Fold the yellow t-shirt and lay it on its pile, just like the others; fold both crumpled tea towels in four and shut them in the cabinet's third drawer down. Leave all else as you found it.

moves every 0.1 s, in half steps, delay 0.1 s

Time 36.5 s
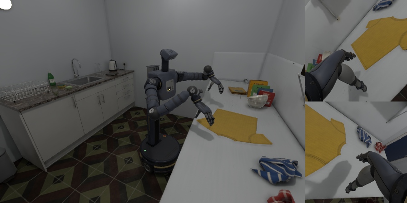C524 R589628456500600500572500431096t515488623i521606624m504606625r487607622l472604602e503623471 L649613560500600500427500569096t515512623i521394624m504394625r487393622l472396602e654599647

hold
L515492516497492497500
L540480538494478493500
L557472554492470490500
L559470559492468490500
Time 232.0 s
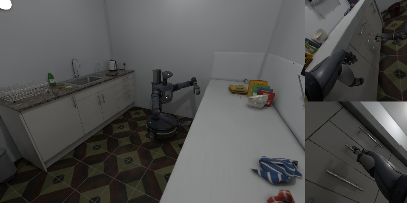C524 R622753610582541459536409482000t565596580i523580605m505584611r487579606l468568592e512709627 L655680712503598483484518597060t515491624i521416625m504415625r488415622l472413610e666672814

R500542500e498542499 L500542500e500544500
R500538500e498540499 L500538500e501542498
R500532500e496536498 L500532500e502538496
R500524500e496528498 L500526500e501530498
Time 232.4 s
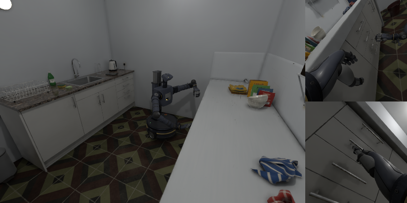C524 R622762610582541459536409482000t565596580i523580605m505584611r487579606l468568592e511718627 L655688712503598483484518597060t515491624i521416625m504415625r488415622l472413610e666681814

R500518500e498520499 L499518502e500522500
R500512500e500512500 L499512502e500514500
hold
hold
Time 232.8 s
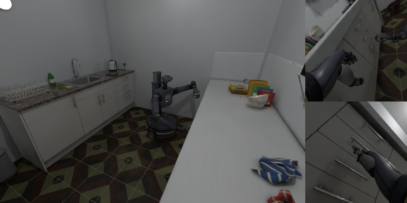C524 R622766610582541459536409482000t565596580i523580605m505584611r487579606l468568592e511721627 L655692712503598483484518597060t515491624i521416625m504415625r488415622l472413610e666684814

hold
R500502500 L500502500
hold
Rl499497502
Rl498494503
Rl500490496
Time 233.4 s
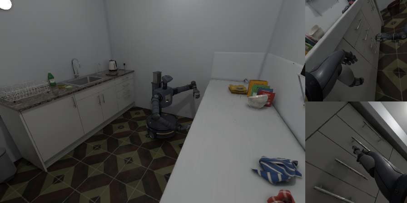C524 R622766610582541459536409482000t565596580i523580605m505584611r487579606l467567593e511721627 L655692712503598483484518597060t515491624i521416625m504415625r488415622l472413610e666684814

Rl501490496
Rl502491495
Rl502492494
Rl502492494
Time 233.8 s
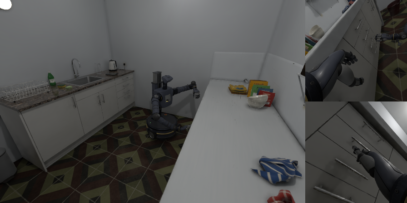C524 R622766610582541459536409482000t565596580i523580605m505584611r487579606l468555589e511721627 L655692712503598483484518597060t515491624i521416625m504415625r488415622l472413610e666684814

Rl503493494
Rl503494493
Rl502495493
Rl502495493
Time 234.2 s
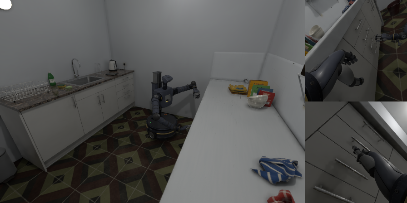C524 R622766610582541459536409482000t565596580i523580605m505584611r487579606l472546580e511721627 L655692712503598483484518597060t515491624i521416625m504415625r488415622l472413610e666684814

Rl502496493
Rl502497493
Rl501497492
R512504492l501498492
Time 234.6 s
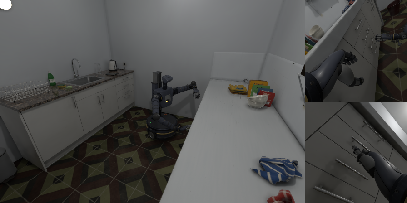C524 R622766610582541459536409482000t565596580i523580605m505584611r487579606l474541571e511721627 L655692712503598483484518597060t515491624i521416625m504415625r488415622l472413610e666684814

R529508484l501498493
R537510481l501499493
R539510482l501499493
R538510480l501499494
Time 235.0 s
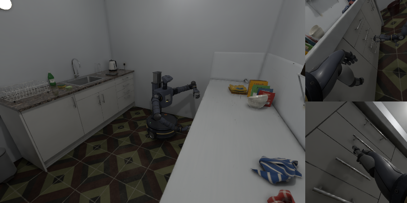C524 R628767607582541459536409482000t565596580i523580605m505584611r487579606l475539561e518723628 L655692712503598483484518597060t515491624i521416625m504415625r488415622l472413610e666684814

R538510480l501498495
R534510482
R528510486l500499498
R525510487
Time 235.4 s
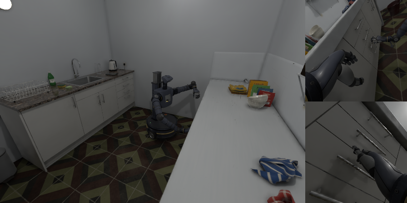C524 R635769603582541459536409482000t565596580i523580605m505584611r487579606l476537555e524725630 L655692712503598483484518597060t515491624i521416625m504415625r488415622l472413610e666684814

R525510487
R517512492
R505516498
R500516500
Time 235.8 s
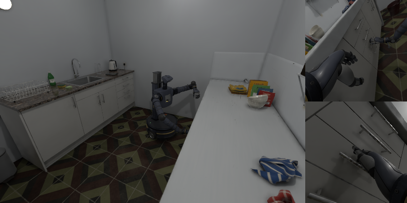C524 R640772601582541459536409482000t565596580i523580605m505584611r487579606l476537555e529727632 L655692712503598483484518597060t515491624i521416625m504415625r488415622l472413610e666684814

R500516500e511504505
R500518500
R500518500
R497520501
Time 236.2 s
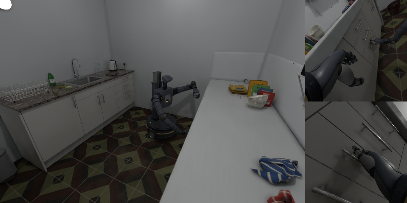C524 R641776601582541459536409482000t565596580i523581605m505584611r486579606l476537555e532729634 L655692712503598483484518597060t515491624i521416625m504415625r488415622l472413610e666685814

R497518501
R497512501
hold
hold
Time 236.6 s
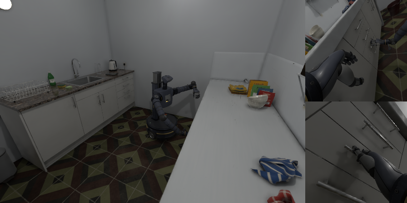C524 R641778601582541459537409482000t565596580i523581605m505584611r486580606l476537555e533731635 L655692712503598483484518597060t515491624i521416625m504415625r488415622l472413610e666685814

R494502504
R491502505
R489502506
R483502508
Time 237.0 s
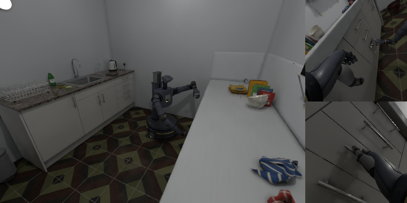C524 R640778601581541460537409481000t565596580i523582606m505584611r486581607l476537555e532731635 L655692712503598483484518597060t515491624i521416625m504415625r488415622l472413610e666685814

R482502510
R481502509
R480502511497500497500
R477502512
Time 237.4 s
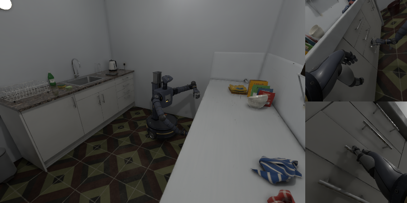C524 R638778602581542460538409481000t565596580i523583606m505584611r486581607l476537555e530730634 L655692712503598483484518597060t515491624i521416625m504415625r488415622l472413610e666685814

R480502511
R481502509
hold
hold
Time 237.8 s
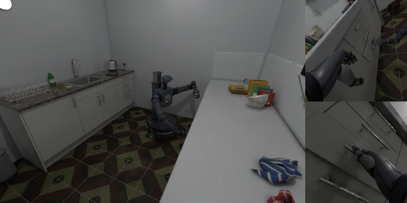C524 R635778603581541459537409482000t565596580i523582605m505584611r486581606l476537555e527730633 L655692712503598483484518597060t515491624i521416625m504415625r488415622l472413610e666685814

hold
R480502511
R461502520
R450502524
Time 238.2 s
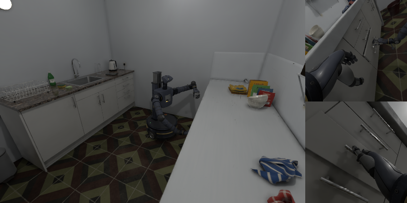C524 R632778605581541459537409482000t565596580i523582605m505584611r486581607l476537555e524730632 L655692712503598483484518597060t515491624i521416625m504415625r488415622l472413610e666685814

R452502524e461492489
R453502523
R453502523
R452502524
